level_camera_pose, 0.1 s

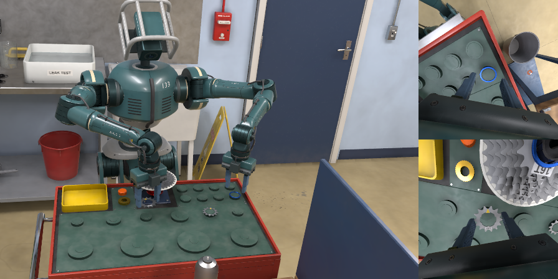R -124 871 1312, 0 100 0, 79 0 61, 58. L 177 888 1471, 0 100 0, 89 -1 -45, 54. Base. Camera 1898, 4 43 90, 100 -9 0
R469718578500600500579500561058 L544722618500600500589499455054 B500500500

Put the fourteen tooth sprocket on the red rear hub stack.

R470705582500600500581500558048 L544722618500600499589499455054
